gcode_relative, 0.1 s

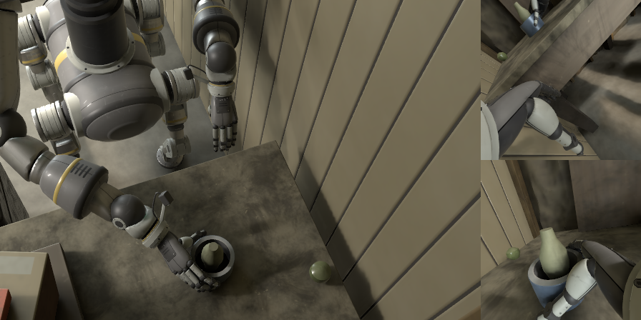R 812 37 820, 19 81 -55, 98 -14 14, 81, tips 13 -21 98, 17 103 95, 3 100 99, -11 101 96, -24 96 80. L 468 182 707, -1 -5 -100, -98 21 -1, 81, tips 13 10 103, 18 -89 104, 3 -90 105, -11 -90 102, -24 -88 86. Camera 1224 -169 2163, -40 23 -89, 37 93 7

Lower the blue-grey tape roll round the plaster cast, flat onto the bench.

T1 G91 G1 X-0.7 Y-5.0 Z4.0
T1 M100 (little) 1.1 -1.8 1.8
